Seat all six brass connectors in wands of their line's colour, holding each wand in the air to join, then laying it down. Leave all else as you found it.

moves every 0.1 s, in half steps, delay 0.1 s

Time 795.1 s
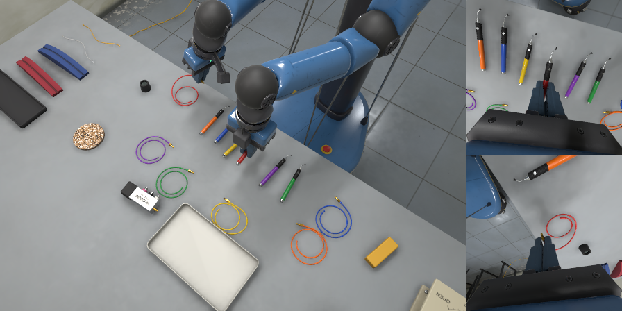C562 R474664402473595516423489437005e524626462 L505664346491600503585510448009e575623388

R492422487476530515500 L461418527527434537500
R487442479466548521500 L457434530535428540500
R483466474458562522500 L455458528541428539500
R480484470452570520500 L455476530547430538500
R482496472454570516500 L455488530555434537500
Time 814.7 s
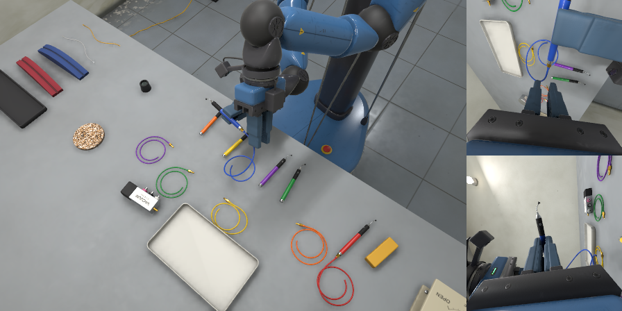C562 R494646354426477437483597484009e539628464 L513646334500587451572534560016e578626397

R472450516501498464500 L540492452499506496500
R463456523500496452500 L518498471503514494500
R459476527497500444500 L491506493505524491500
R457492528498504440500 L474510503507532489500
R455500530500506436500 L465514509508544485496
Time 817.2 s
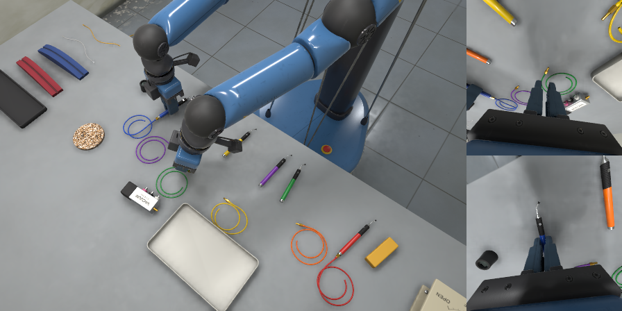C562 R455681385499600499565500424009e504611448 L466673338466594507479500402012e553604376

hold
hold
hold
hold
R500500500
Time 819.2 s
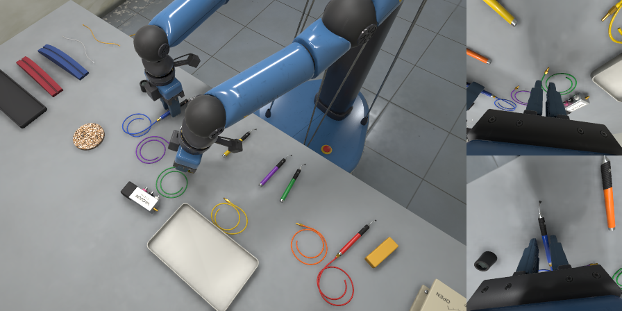C562 R455681385500600499565500424025e504611448 L467673338466594507479500402012e553604376

hold
hold
hold
hold
hold
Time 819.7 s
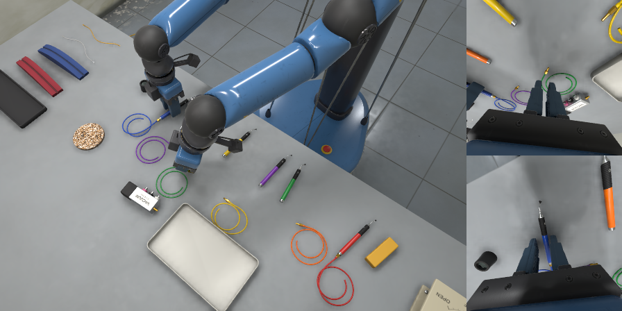C562 R455681385500600499565500424025e504611448 L467673338466594507479500402012e553604376

hold
hold
hold
hold
hold
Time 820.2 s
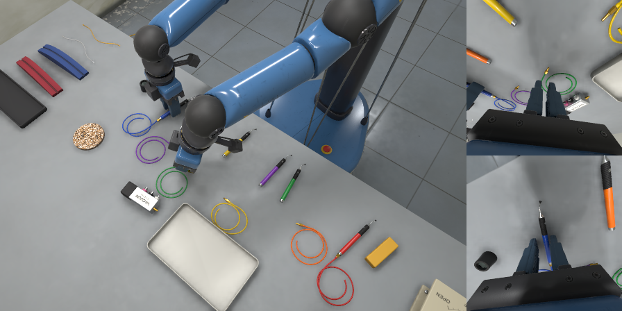C562 R455681385500600499565500424025e504611448 L467673338466594507479500402012e553604376

hold
L500500500
L500510500
L502522500
L502526500500502500500
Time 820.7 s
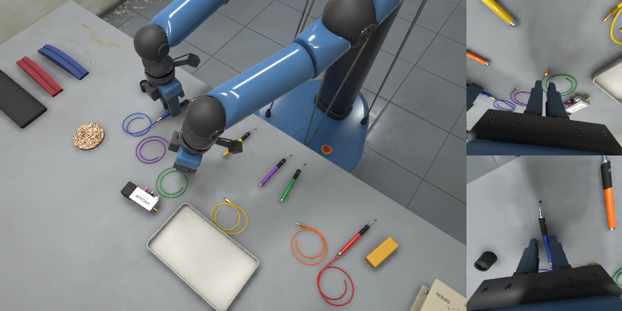C562 R455681385499600499565500424025e504611448 L467676338466594507479500402012e552603376

L500524500
L500518500
L500512500
hold
hold
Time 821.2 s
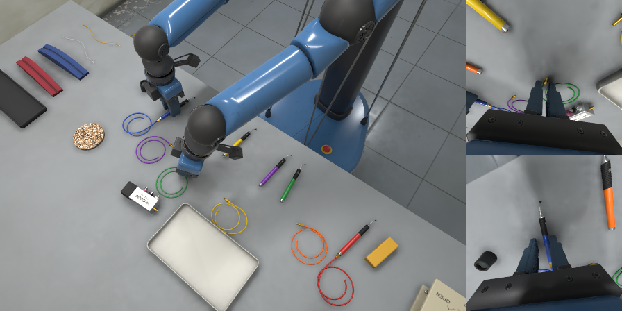C562 R455681385499600499565500424025e504611448 L467680338466594507479500402012e551601375

hold
L500500500500500500488
hold
hold
hold
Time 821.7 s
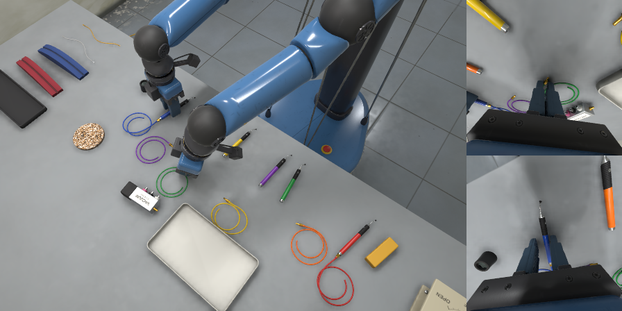C562 R455681385499600499565500424025e504611448 L467680338466594507479500402006e551601375

hold
hold
R500486500 L502486500
R502470498 L500468500
R509450491498498502500 L500442502
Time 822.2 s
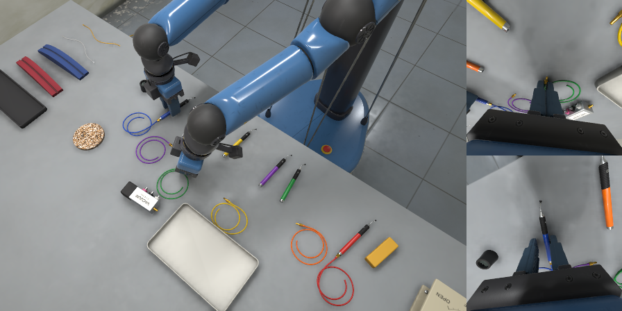C562 R455678385499600499565500424025e504612448 L467677338466594507479500402005e552602375

R524440483496496502500 L502420502
R548452466493494505500 L509406493
R570472449489492507500 L518404482
R586488434487490510500 L533416459
R593496427485488510500 L551436439
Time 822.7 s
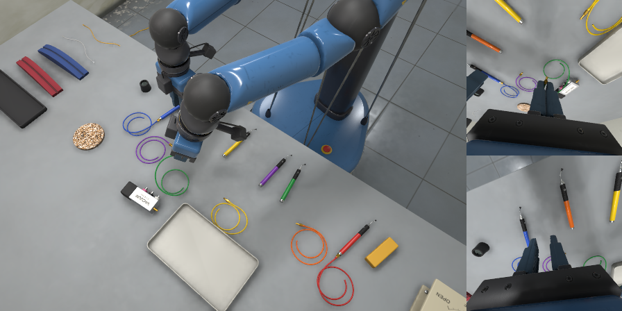C562 R467668376495600492569498427025e510615448 L469655335466594507479499402005e555606376

R597500427485486510500 L566462421
R595500427485488510500 L575484412
R597498425483488510500 L579494407
R597498427483488512500 L579498407
R595498427485488512500 L577498407
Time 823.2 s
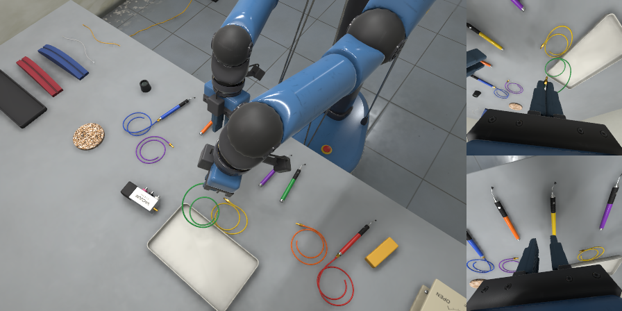C562 R496668353485596476578496437025e526617445 L491648310466594508478500402005e564604363

R597498427485488512500 L577498407
R597496427485488512500 L572500414
R595498427486488514500 L563500423
R588508432485488512500 L547500445
R579518441487490510500 L530500466
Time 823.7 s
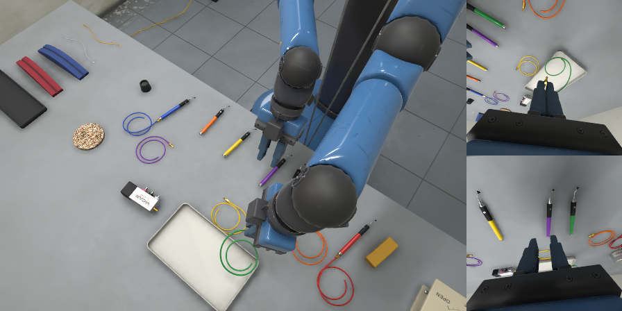C562 R522668333477589461585499447025e538612436 L508648288466594508478500402005e571598351

R557522460491494507500 L512498484
R533520476495496505500
R513512490
hold
R500500500 L500500502
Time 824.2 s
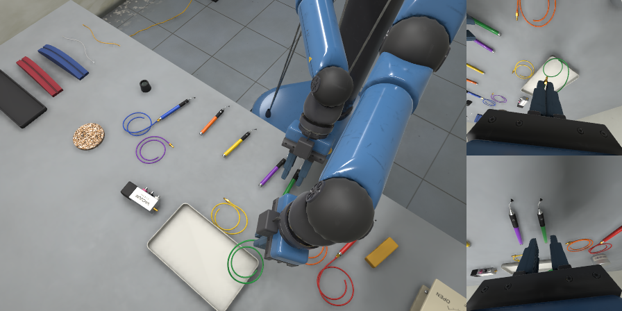C562 R531673327475587457587500450025e543607431 L510648286466594507479500402005e572597350

hold
hold
hold
hold
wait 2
R500510500500502500500
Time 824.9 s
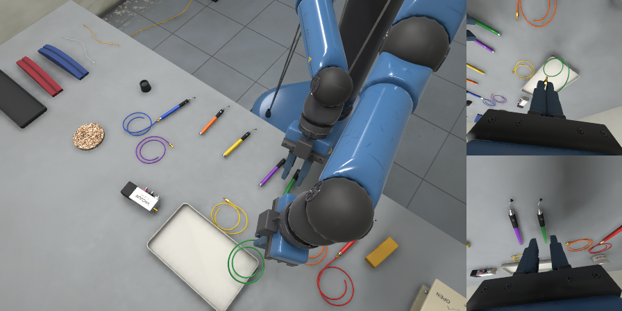C562 R531673327475587457587500450025e543607431 L510648286466594507479500402005e572597350

R502522500500504500500
R502526500500504502500
R502526500500504500500
R500518500
R500510500
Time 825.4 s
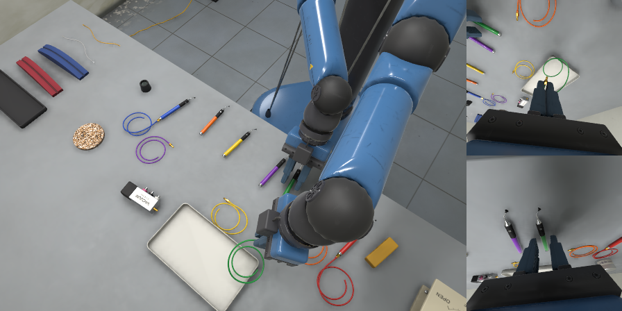C562 R531679327474587458585500447025e543604428 L510648286466594507479500402005e572597350

R500504502
hold
hold
hold
R500500500500500500475
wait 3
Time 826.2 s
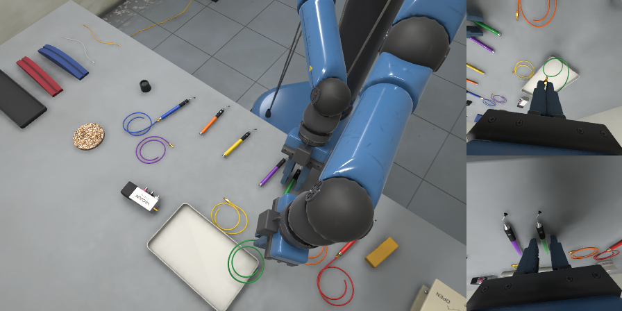C562 R531680327474587458585500447019e543604428 L510648286466594507479500402005e572597350

hold
hold
hold
hold
R500484500
R498466502500500502500
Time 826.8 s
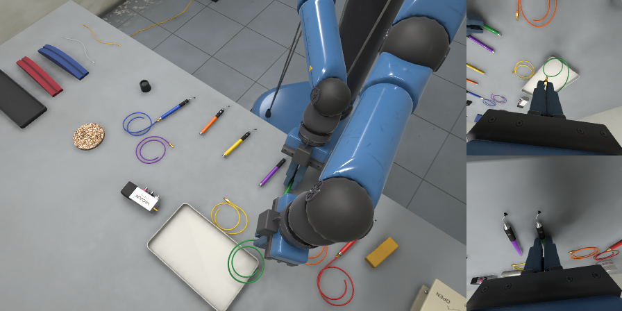C562 R531678327474587457585500447009e543604428 L510648286466594507479500402005e572597350

R485440508501496510500
R466416515501492520500 L498498502500498500500
R435406531503484538500 L491498509500490500500
R407410542507478556500 L481498521502478498500
R388430551513476567500 L461500539506454497500
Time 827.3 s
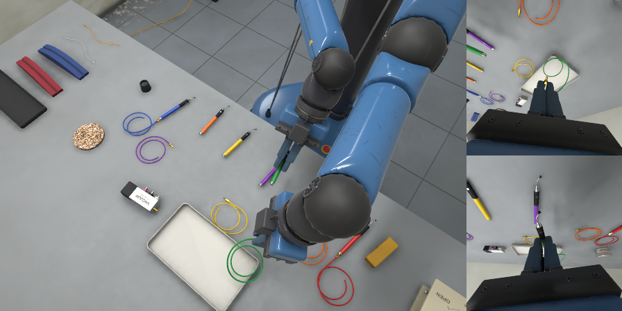C562 R518657333457578455587524458009e542614439 L508648288466594505487501401005e571599352

R378454556518476574500 L443498556508434499500
R375474559520478578500 L432500567510420503500
R376484558524480578500 L425500572511412507500
R382488558526484575500 L423500577511410511500
R392488554525488569500 L423498577512408515500
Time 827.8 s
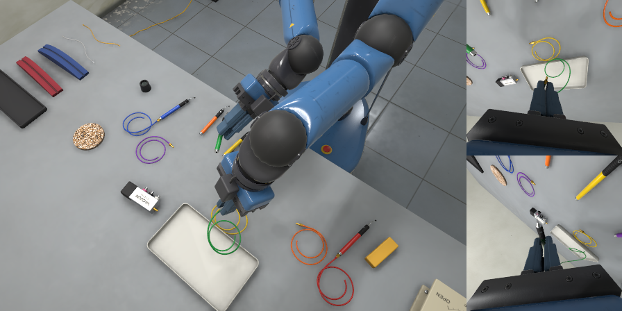C562 R488650347425548456560578482009e538622451 L491648304466593490551509414005e567607365

R417490543521492556500 L425498576514408518500
R443494530515496538500 L425498578513412521500
R470498514509500521500 L434498583511424521500
R489500506 L449498585511438519500
R498498502500500502500 L471500568508458513500
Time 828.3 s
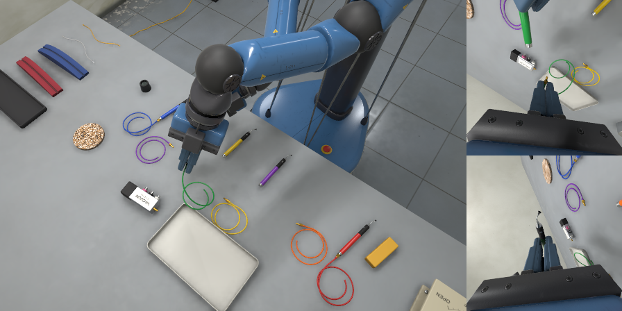C562 R471648355413524457528596497009e535626459 L471648329465589471593531482005e559613384

L486498544503478508500
R502500500 L495498521
hold
hold
L500500500
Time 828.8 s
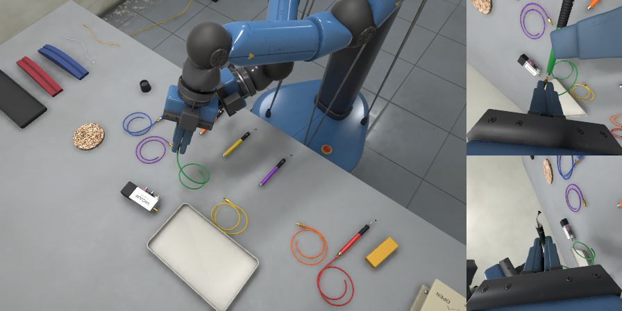C562 R471648355413524457527596497009e535626459 L469648335465588469594534491005e559614387

hold
hold
hold
hold
hold
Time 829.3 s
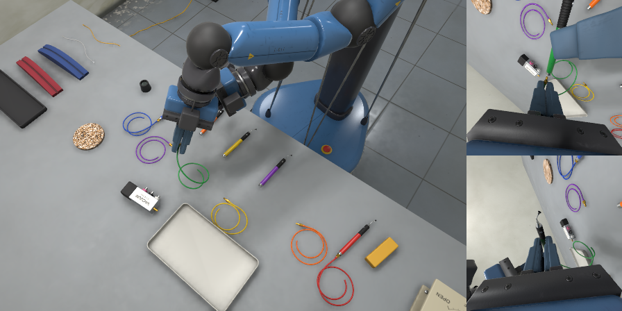C562 R471648355413524457528596497009e535626459 L469648335465588469594534491005e559614387

hold
L502498504498498500500
L503498508494498501500
L503498510
L502498512
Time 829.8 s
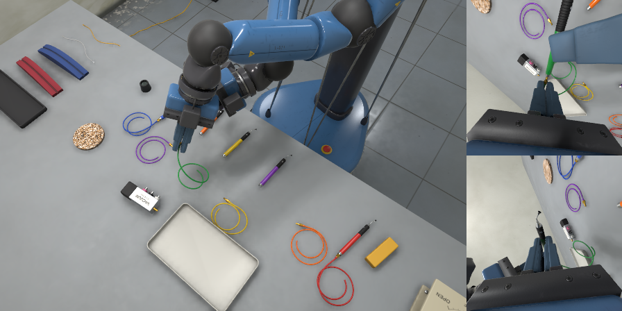C562 R471648355413524457528596497009e535626459 L469648336465587466594534491005e560615388

L502500518
L503502524
L504500530502500500500
L502500534
L500500530
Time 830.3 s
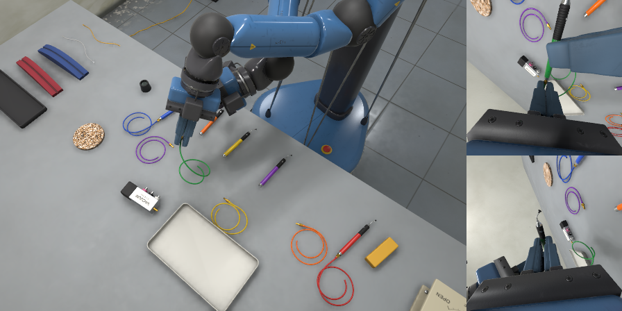C562 R471649357412524459527596497009e535626459 L470647340465587464594534492006e561617392

L501502520
L499502506
L497502494
L496500488
L498500488
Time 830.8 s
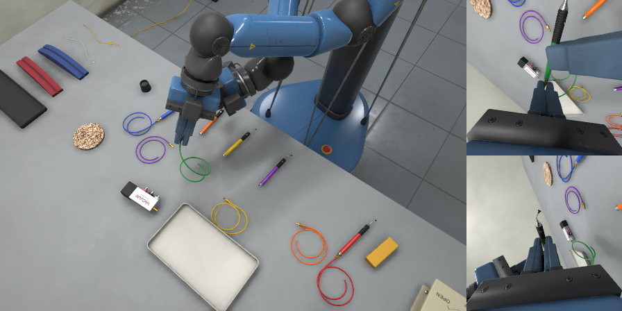C562 R471648355413524458528596498009e535626459 L470648339465587466594534492005e561616390

L499500492
hold
hold
hold
hold
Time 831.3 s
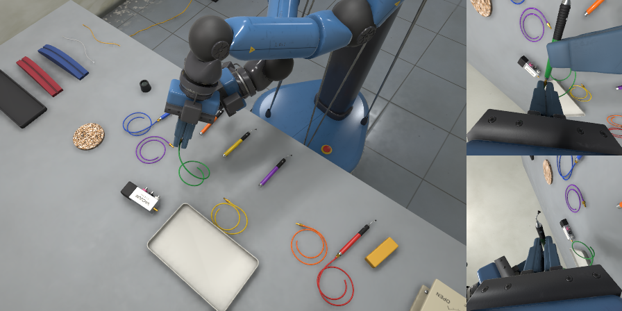C562 R471648355413524457528596498009e535626459 L470648338465588466594534492005e560616390

hold
L500500498
L499500494
L498500488
L498498486
L498498488
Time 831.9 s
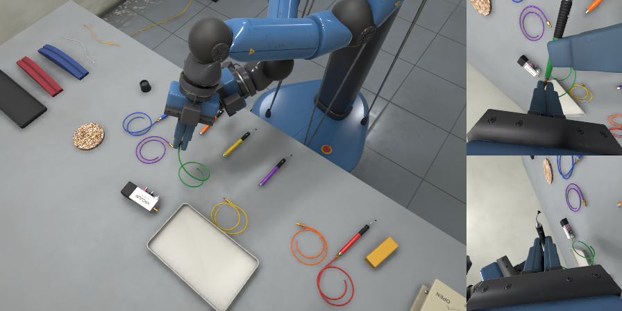C562 R471648355413524457528596497009e535626459 L469648336465588467594534492005e560615389

L499498492
hold
hold
hold
hold
L501500506508504499500
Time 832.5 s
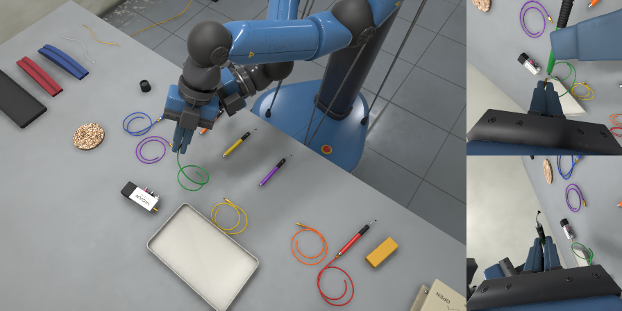C562 R471648355413524457528596497009e535626459 L469648335465588466594534492005e560614388

L501500510516510498500
L501500510514508498500
L501500510506502499500
L501500510
L501500510
